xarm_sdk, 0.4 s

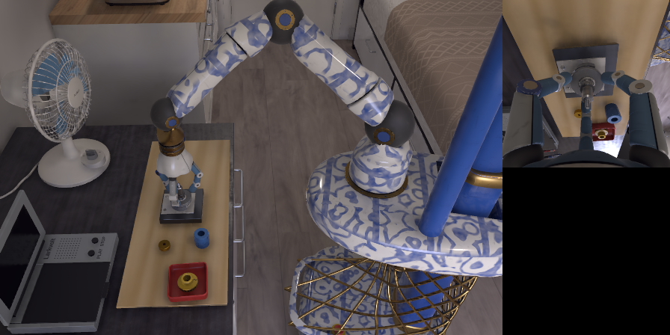R 559 113 72, 0 1 -100, -93 37 0, 51, tips 0 -33 146, 29 17 146, -30 17 146. Base. Camera 211 856 911, 15 -71 -69, -98 -20 -1
arm.set_servo_cartesian([558.5, 112.8, 71.7, -179.9, 0.5, -111.9])
arm.set_gripper_position(307)
arm.move_thumb(0.0, -33.4, 146.2)
arm.move_index(29.0, 17.1, 146.2)
arm.move_middle(-29.6, 16.8, 146.3)
base.move(0.0, 0.0, 0.0)

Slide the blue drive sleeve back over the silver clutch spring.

arm.set_servo_cartesian([558.1, 112.1, 103.8, -179.9, 0.4, -111.9])
arm.set_gripper_position(310)
arm.move_thumb(0.0, -33.6, 146.2)
arm.move_index(29.5, 17.4, 145.9)
arm.move_middle(-30.3, 17.6, 146.2)
